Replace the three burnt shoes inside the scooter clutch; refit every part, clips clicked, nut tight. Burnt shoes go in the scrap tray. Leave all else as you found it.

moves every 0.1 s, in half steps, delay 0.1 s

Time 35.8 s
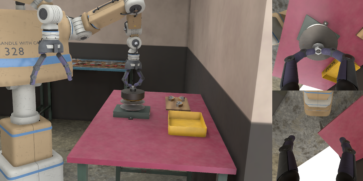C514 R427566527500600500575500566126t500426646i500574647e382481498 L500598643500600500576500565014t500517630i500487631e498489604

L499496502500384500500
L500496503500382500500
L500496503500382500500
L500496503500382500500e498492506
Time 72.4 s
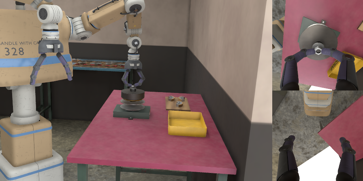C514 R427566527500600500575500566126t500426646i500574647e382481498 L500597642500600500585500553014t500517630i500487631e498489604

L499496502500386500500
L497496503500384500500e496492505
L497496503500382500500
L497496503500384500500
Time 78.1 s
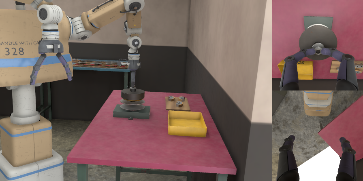C514 R427566527500600500575500566126t500426646i500574647e382481498 L500597642500600500470500595014t500517629i500487631e497487605

L500496503500386500500
L499498504500386500500
L499498504500386500500
L499496504500382500500
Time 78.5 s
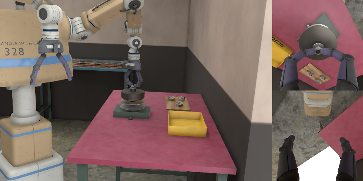C514 R427566527500600500575500566126t500426646i500574647e382481498 L501597642500600500410500543014t500517629i500487631e496486606

L498496506500406500500
L496496505501450498500
L496496505501484498500
hold
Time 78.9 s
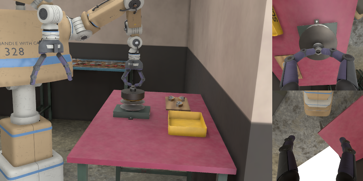C514 R427566527500600500575500566126t500426646i500574647e382481498 L501597643500600500401500511014t500517629i500487631e496485607

hold
hold
L497492503e496492502
L497488503
L496486505
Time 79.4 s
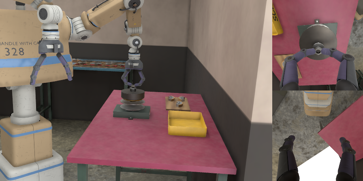C514 R427566527500600500575500566126t500426646i500574647e382481498 L501596643500600500401500511014t500517629i500487631e495484607

L497488503
hold
hold
hold
L499474502500504500500
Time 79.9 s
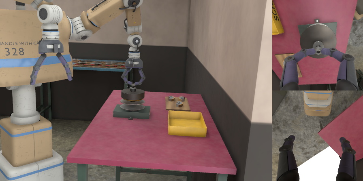C514 R427566527500600500575500566126t500426646i500574647e382481498 L501595643500600500401500511014t500517629i500487631e495483607

L506458508500510500500
L532474524500530500500
L558508543500552500500
L575540554500564500500
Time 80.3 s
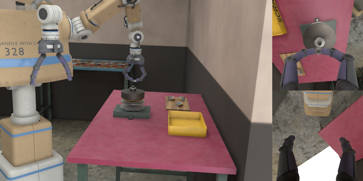C514 R426566527500600500575500566126t500426646i500574647e382481498 L508591648500600500405500532014t500517629i500487631e495483610

L576556555500566500500
L573568552500564500500
L569574549500562497500
L563580546500556497500
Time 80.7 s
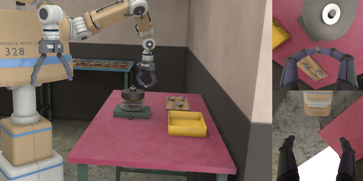C514 R427566527500600500575500566126t500426646i500574647e381481498 L522603657498600500425499566014t500517629i500487631e504498622

L560586544500552497500
L550594536500544497500
L540596527501536496500
L525578520501524496500
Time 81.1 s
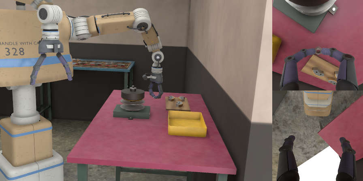C514 R427566527500600500575500566126t500426646i500574647e381481498 L534623666498600499453500588014t500517629i500487631e507518635

L511552509
L500532503
L497518500501500498500
L497506500
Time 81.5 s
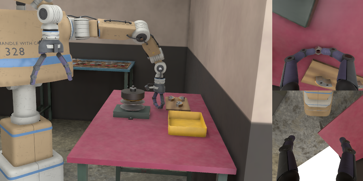C514 R427566527500600500575500566126t500426646i500574647e381481498 L537634668499600500460500591014t500517629i500487631e506526639

hold
hold
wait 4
L497496497
hold
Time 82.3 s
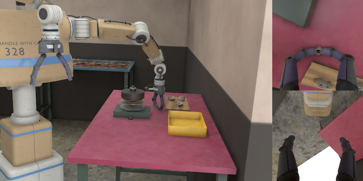C514 R427566527500600500575500566126t500426646i500574647e381481498 L537635668500600500460500592014t500517629i500487631e506526639

hold
hold
L494496501
L494500501
L497504500
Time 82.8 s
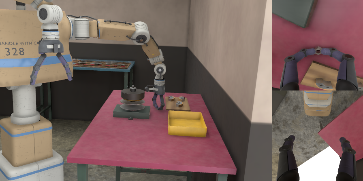C514 R427566527500600500575500566126t500426646i500574647e381481498 L537635668500600500460500592014t500517629i500487631e506526638

L497504500
L497496500
hold
Lt500489494i500521486
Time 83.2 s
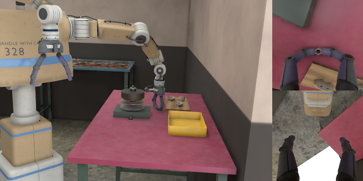C514 R427566527500600500575500566126t500426646i500574647e381481498 L537636668500600500460500592014t500517629i500487631e506527639

hold
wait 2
Li500520487
Lt500495498i500510495
Lt500501500i500501500
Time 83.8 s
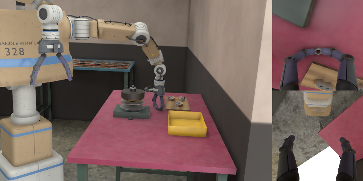C514 R427566527500600500575500566126t500426646i500574647e381481498 L537636668500600500460500592014t500517630i500487631e506527639

L497496497t500502500i500498500
Lt500504500i500496500
Lt500507500i500490500
hold
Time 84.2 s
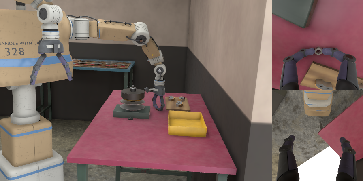C514 R427566527500600500575500566126t500426646i500574647e381481498 L537636667500600500460500592023t500522630i500483631e506527639

Lt500502500i500494500
Lt500499500
Lt500498500i500500499
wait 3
L496474499t500508500i500492500
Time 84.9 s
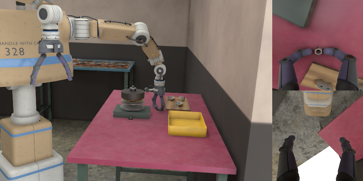C514 R427566527500600500575500566126t500426646i500574647e381481498 L537636667500600500460500592030t500523630i500477630e506527639

L494450498500502500500
L485422490t500507500
L471402484500502500500
L452394471500504500500
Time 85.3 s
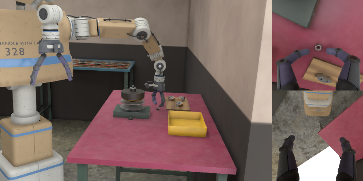C514 R427566527500600500575500566126t500426646i500574647e381481498 L534622666500600500461500592045t500532630i500470630e507514632

L435400460500504500500
L421410448499506502500
L412422441499506502500
L403436436499506502500
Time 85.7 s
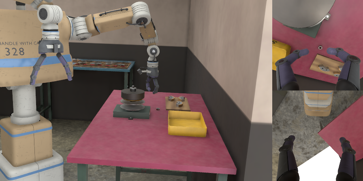C514 R427566527500600500575500566126t500426646i500574647e381481498 L522605657501600500464500593046t500532630i500469630e504498616

L401450434500508503500
L412470443
L427490453500506503500
L455510473
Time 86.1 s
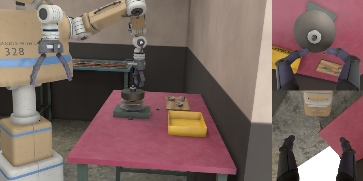C514 R427566527500600500575500566126t500426646i500574647e382481498 L504596645501600501468500595046t500532630i500469630e498491602

L482522490t500496500i500505500
L494516501
L497504500499500502500t500495500
Lt500495500i500505500
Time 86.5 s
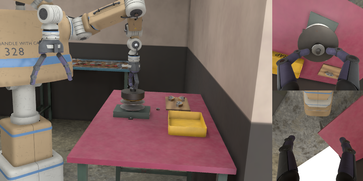C514 R427566527500600500575500566126t500426646i500574647e382481498 L501600643500600500469500595038t500528630i500474630e499494602

Lt500496500i500505500
Lt500497500
Lt500498500i500505500
Lt500497500i500504500
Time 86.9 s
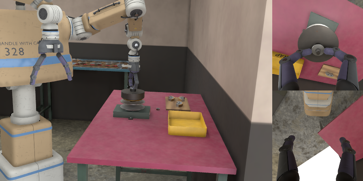C514 R427566527500600500575500566126t500426646i500574647e382481498 L501600642500600500469500595029t500524630i500479630e499494602

Lt500501500i500501500
Lt500499499i500503499
Li500505498
Lt500496499i500506498
hold
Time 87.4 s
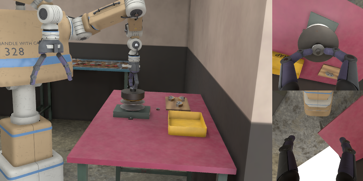C514 R427566527500600500575500566126t500426646i500574647e382481498 L501600642500600500469500595028t500524630i500480630e499493602

hold
L497488500
L497476500
L497470500
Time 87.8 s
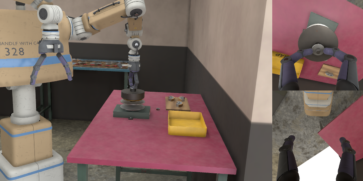C514 R427566527500600500575500566126t500426646i500574647e382481498 L501597642500600500469500595027t500523630i500480630e498492601

L496468499
L496468502
L499470502
L515472504500502500500
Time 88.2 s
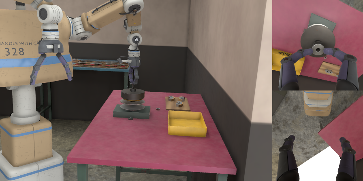C514 R427566527500600500575500566126t500426646i500574647e382481498 L501592643500600500469500595027t500523630i500480630e496488600

L534480509500504500500
L554500516500508500500
L569520520500508500500
L575536522498508499500
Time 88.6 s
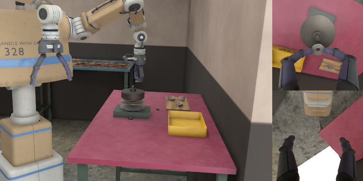C514 R427566527500600500575500566126t500426646i500574647e382481498 L512592646499600500473500596027t500523630i500480630e498489603

L573544521498508499500
L569550520500510497500
L566554518501508498500
L561560517501508498500
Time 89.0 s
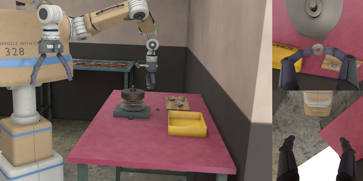C514 R427566527500600500575500566126t500426646i500574647e381481498 L527602650499600500480500598027t500523630i500480630e504499612

L559566517500508497500
L551570516500506497500
L545572514500504497500
L537576512501504496500
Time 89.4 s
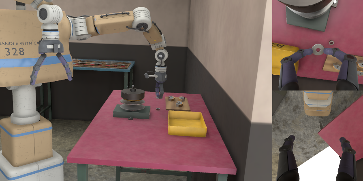C514 R427566527500600500575500566126t500426646i500574647e381481498 L540620653499600500484500599027t500523630i500480630e507513622

L526578509500504497500
L513564506
L505546504
L500528500
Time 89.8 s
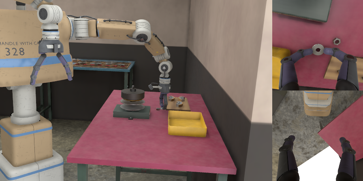C514 R427566527500600500575500566126t500426646i500574647e381481498 L543632654499600500486500599027t500523630i500480630e508525629

L497516500e497532500
Le497520497
L496500499
hold
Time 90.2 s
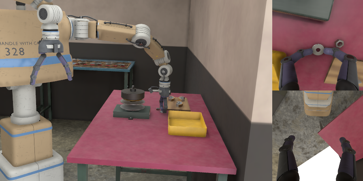C514 R427566527500600500575500566126t500426646i500574647e381481498 L543635654500600500486500599027t500523630i500480630e507529628

hold
L497496500501500498500
L497500500
L496504499
